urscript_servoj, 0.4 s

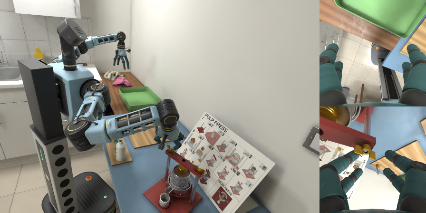R joints 100 140 -77 102 -70 96 34, 174 -599 1028, 42 17 -89, -37 93 0, 42, tips 19 -30 131, 19 28 131, -19 28 131, -19 -27 131. L joints 120 31 -101 68 -68 104 -53, 536 199 1131, 0 0 -100, 0 -100 0, 112, tips 19 66 131, 19 -66 131, -19 -66 131, -19 66 131. Torso joints 658. Base. Camera -354 -947 1508, 70 56 -45, 66 -75 10
servoj([1.7449, 2.4519, -1.3392, 1.7868, -1.2215, 1.6815, 0.5945]) # right
rq_move(159) # right
set_thumb([0.019, -0.030, 0.131]) # right
set_index([0.019, 0.028, 0.131]) # right
set_middle([-0.019, 0.028, 0.131]) # right
set_ring([-0.019, -0.027, 0.131]) # right
servoj([2.0994, 0.5497, -1.7590, 1.1946, -1.1853, 1.8230, -0.9198]) # left
rq_move(0) # left
set_thumb([0.019, 0.066, 0.131]) # left
set_index([0.019, -0.066, 0.131]) # left
set_middle([-0.019, -0.066, 0.131]) # left
set_ring([-0.019, 0.066, 0.131]) # left
set_torso([0.658])
set_base([0.000, 0.000, 0.0000])

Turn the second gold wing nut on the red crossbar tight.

servoj([1.7491, 2.4823, -1.3285, 1.7871, -1.2180, 1.7031, 0.5721]) # right
rq_move(163) # right
set_thumb([0.019, -0.028, 0.130]) # right
set_middle([-0.019, 0.029, 0.131]) # right
set_ring([-0.019, -0.028, 0.131]) # right
servoj([2.1014, 0.5502, -1.7583, 1.1945, -1.1846, 1.8248, -0.9198]) # left
set_base([0.000, 0.000, -0.0001])
